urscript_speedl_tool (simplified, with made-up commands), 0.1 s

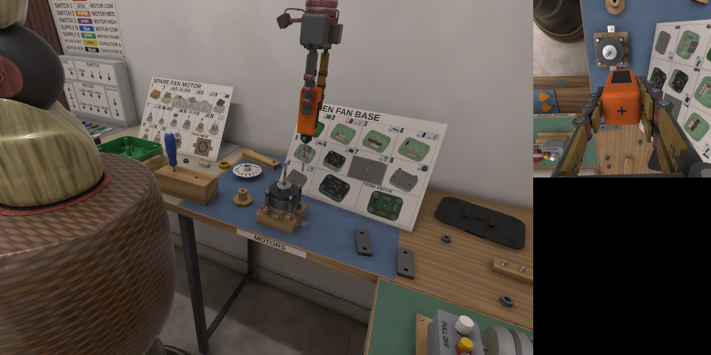R 107 158 656, -1 100 0, 42 0 91, 41. Base. Camera 484, 1 48 88, 100 -3 0

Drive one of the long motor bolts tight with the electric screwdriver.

speedl(in_tool([0.007, -0.005, 0.017, 0.00, 0.00, 0.00]), a=5)
rq_move(194)
set_base([0.000, 0.000, 0.00])
